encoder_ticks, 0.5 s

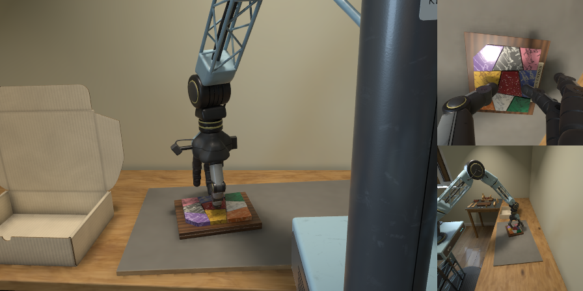R joints -32 47 -2 96 3 36 15, 670 366 75, 2 1 -100, 97 24 2, 46, tips 0 -36 176, 30 95 176, 0 33 178, -30 95 176. Torso joints 565. Base. Camera -297 301 544, 94 4 -33, 3 -100 -5
1678,2581,2023,3142,2081,2456,2216,46,0,-36,176,30,95,176,0,33,178,-30,95,176,565,0,0,2048

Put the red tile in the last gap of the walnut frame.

1692,2528,2022,3179,2077,2475,2203,80,0,-54,176,30,122,159,0,51,178,-30,122,159,565,0,0,2048
